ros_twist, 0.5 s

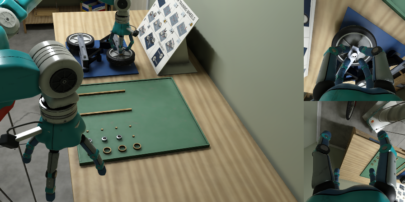R 460 -210 1174, -1 0 -100, -7 100 0, 126, tips 0 -73 123, 72 0 123, 0 72 123, -72 0 123. L 341 664 942, -1 0 -100, 18 -98 0, 34, tips 0 24 123, 24 0 123, 0 -23 123, -24 0 124. Base. Camera 666 -617 1677, -10 79 -61, 98 19 9

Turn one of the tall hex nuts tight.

right_twist: {linear: {x: 0.000, y: 0.000, z: 0.000}, angular: {x: 0.00, y: 0.00, z: 0.00}}
right_gripper: {position: 0.126}
right_thumb: {thumb_x: 0.000, thumb_y: 0.000, thumb_z: 0.000}
right_index: {index_x: 0.000, index_y: 0.000, index_z: 0.000}
right_middle: {middle_x: 0.000, middle_y: 0.000, middle_z: 0.000}
right_ring: {ring_x: 0.000, ring_y: 0.000, ring_z: 0.000}
left_twist: {linear: {x: -0.001, y: 0.000, z: 0.000}, angular: {x: 0.01, y: 0.00, z: 2.14}}
left_gripper: {position: 0.034}
left_thumb: {thumb_x: 0.000, thumb_y: 0.000, thumb_z: 0.000}
left_index: {index_x: 0.000, index_y: 0.000, index_z: 0.000}
left_middle: {middle_x: 0.000, middle_y: 0.000, middle_z: 0.000}
left_ring: {ring_x: 0.000, ring_y: 0.000, ring_z: 0.000}
cmd_vel: {linear: {x: 0.000, y: 0.000}, angular: {z: 0.000}}
